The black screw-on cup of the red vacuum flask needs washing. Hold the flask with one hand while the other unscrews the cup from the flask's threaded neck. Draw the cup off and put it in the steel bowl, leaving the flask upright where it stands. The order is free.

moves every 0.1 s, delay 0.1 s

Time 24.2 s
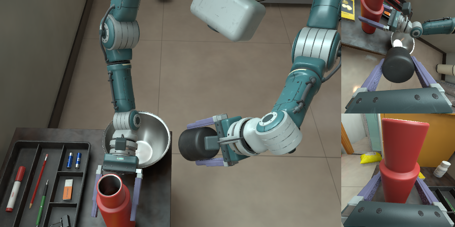C553 R470685310490532406401500510080e472624403 L516655343450578537476446581072e575606368

R500500503
R501498510
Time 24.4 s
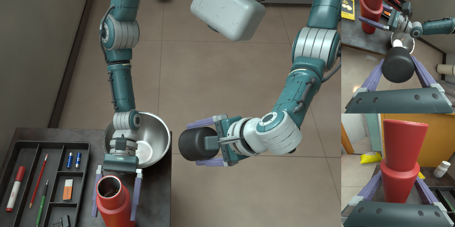C553 R470685311490532406401500510080e472624404 L516655343450578537476446581072e575606368

R502494520
R502491530
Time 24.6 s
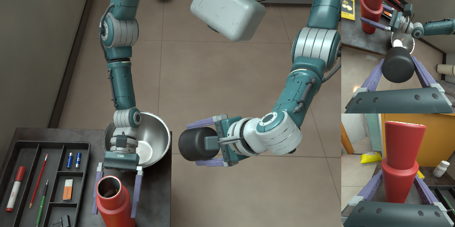C553 R470684315490532406401500510080e471625409 L516655343450578537476446581072e575606368

R503488536499499500500
R510485538498495502500
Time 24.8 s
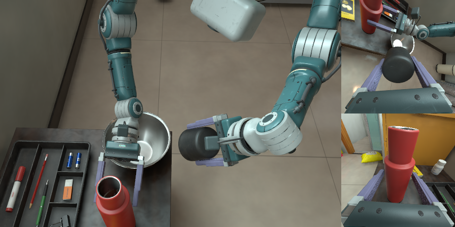C553 R471682322491532406400500510080e469624419 L516655343450578538476446581072e575606368

R519481538497491504500e484489536
R529478534495487506500
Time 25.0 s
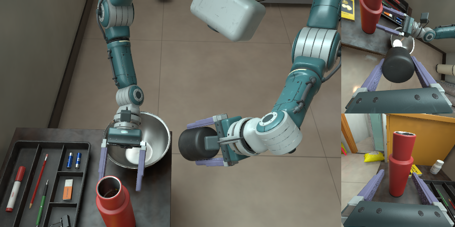C553 R475678330496530405400497504080e466622427 L516655343450578538476446581072e575606368

R537476530494485507500
R542473526494484507500
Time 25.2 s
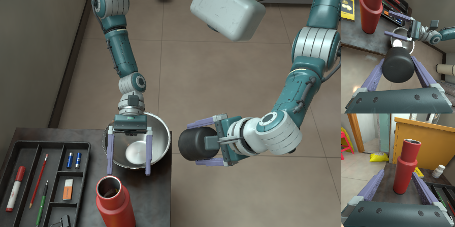C553 R484672338507526404401490490080e464619432 L516655343450578538476446581072e575606368

R545470524494483507500
R545469522493483508500
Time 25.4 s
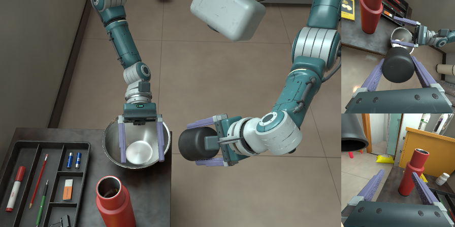C553 R491667342515524404403486482080e462617437 L516655343450578538476446581072e575606368

R544469520493483508500
R541470519493483507500
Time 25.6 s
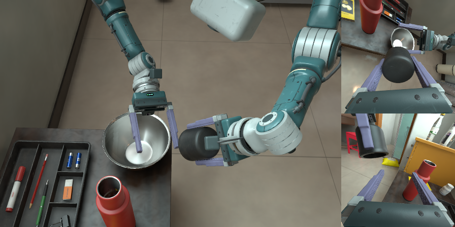C553 R501660346525521405406479471080e461615440 L516655343450578538476446581072e575606368

R537471518493484506500
R527477515494487505500
